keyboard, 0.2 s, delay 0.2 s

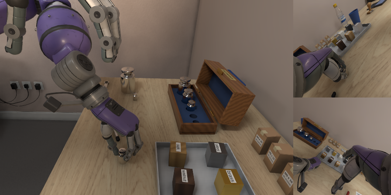R -101 63 227, 0 100 0, 100 0 1, 96, tips 15 -12 123, 21 106 124, 4 106 125, -13 107 122. L -49 348 326, 4 100 -2, -95 5 30, 15, tips 15 -31 124, 24 -60 125, 6 -61 125, -10 -40 62. Camera 380, 2 50 86, 100 -3 0

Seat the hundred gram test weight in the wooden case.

L> d3 r13 w2 x14 ring 0 -1 -2
